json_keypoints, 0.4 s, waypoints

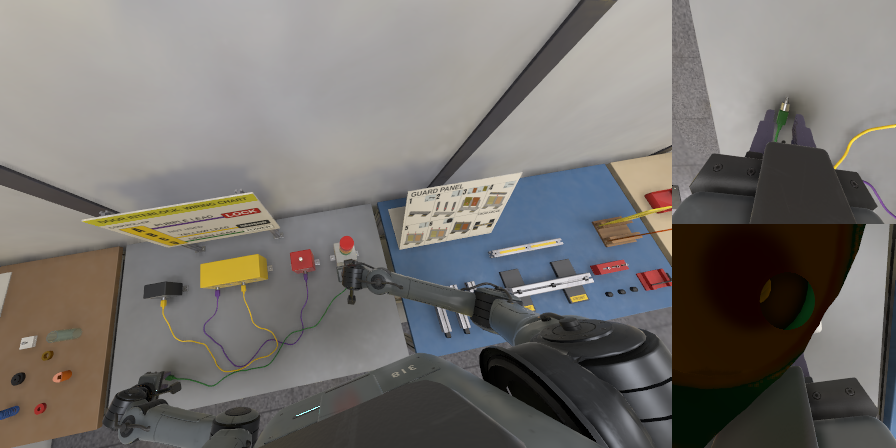R 295 -98 857, 22 -4 -98, -15 -99 0, 14. L 152 646 840, 8 22 -97, 94 -35 0, 28. Base. Camera 209 -17 1761, 30 -10 -95, -33 -94 0
{"right": {"points": [268.9, -93.7, 974.2, 297.4, -81.4, 857.0, 292.2, -115.0, 857.2]}, "left": {"points": [142.1, 620.1, 956.9, 174.5, 637.5, 840.2, 129.7, 654.5, 840.2]}, "base": [0.0, 0.0, 0.000]}

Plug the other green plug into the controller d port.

{"right": {"points": [268.8, -93.7, 974.2, 296.1, -88.3, 857.1, 293.0, -108.1, 857.2]}, "left": {"points": [138.5, 619.4, 931.5, 171.8, 634.6, 814.7, 128.2, 654.7, 814.8]}, "base": [0.2, 0.0, 0.000]}
